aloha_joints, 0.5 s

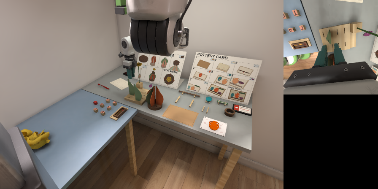R joints -17 75 -97 73 -102 80 -11, 618 463 980, 0 0 -100, 97 24 0, 23. Torso joints 569. Base. Camera 10 -271 1452, 58 60 -55, 71 -71 -4
[-0.303, 1.315, -1.687, 1.281, -1.788, 1.390, -0.192, 0.24, 0.569, 0.000, 0.000, 0.000]

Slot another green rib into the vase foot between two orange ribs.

[-0.324, 1.250, -1.724, 1.210, -1.827, 1.321, -0.218, 0.24, 0.569, 0.000, 0.000, 0.000]
